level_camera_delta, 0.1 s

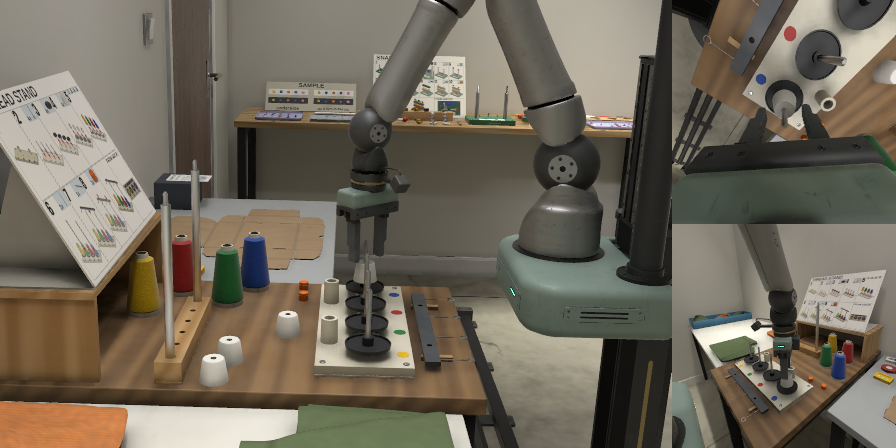R 67 453 1450, 0 100 0, -75 0 -66, 50. Camera 1353, 1 27 96, 100 -2 0

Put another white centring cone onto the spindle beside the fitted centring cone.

R493463492500500500500
